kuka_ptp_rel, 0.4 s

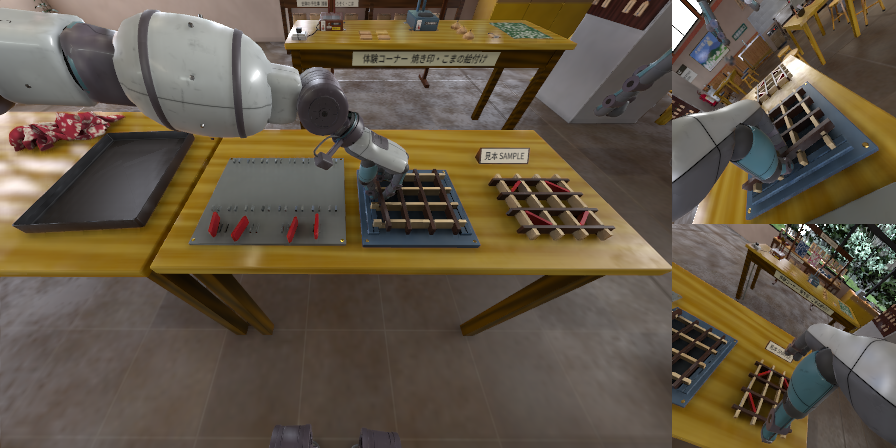R joints 125 90 -64 125 -97 80 -145, 593 -447 240, 0 0 -100, 100 0 0, 119, tips 21 -14 152, 30 130 154, 6 130 155. L joints 137 35 -107 114 96 -35 -13, 649 -86 36, 12 -7 -99, -5 100 -8, 0, tips 22 -44 153, 24 -71 155, 9 -56 79. Torso joints 284. Base. Head 3 52. Camera 252 3 417, 61 3 -79, 4 -100 0

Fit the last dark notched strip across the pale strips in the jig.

R: PTP_REL {A1 -0.02, A2 0.05, A3 -0.04, A4 0.01, A5 0.00, A6 -0.06, A7 -0.02}
L: PTP_REL {A1 0.41, A2 0.13, A3 0.63, A4 0.07, A5 0.73, A6 -0.71, A7 -0.14}
L: GRIP(3.2)
L: SET_thumb({thumb_x 0.0, thumb_y 3.7, thumb_z 0.2})
L: SET_index({index_x -1.2, index_y -4.1, index_z 0.2})
